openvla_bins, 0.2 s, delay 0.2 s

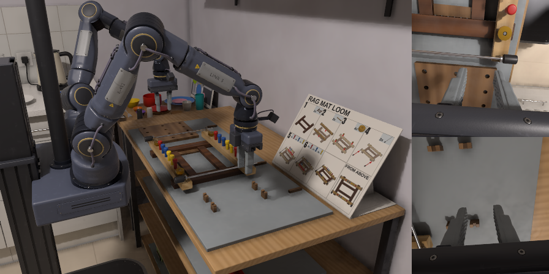R 115 88 1078, 2 93 38, 41 34 -85, 35. L -170 -121 1479, 1 93 38, -92 16 -37, 36. Base. Camera 645, -1 -93 -38

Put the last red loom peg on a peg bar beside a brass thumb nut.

done
